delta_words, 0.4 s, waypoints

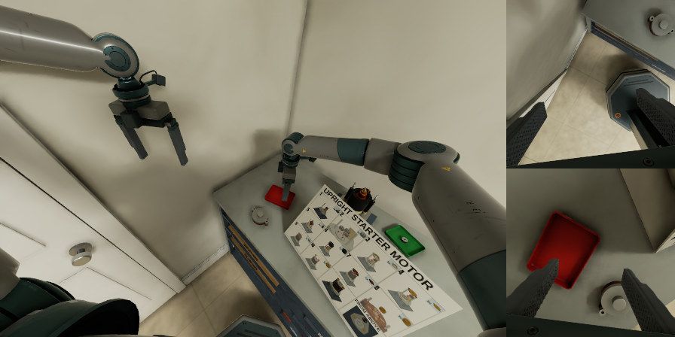R 148 612 513, 0 100 0, -15 0 -99, 90. L -273 322 399, 0 100 0, 98 0 -21, 128. Base. Camera 1611, 0 68 73, 100 0 0

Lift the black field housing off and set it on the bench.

R right 167 up 78 away 19 cw 5 L right 0 tipaway 0 B500500500
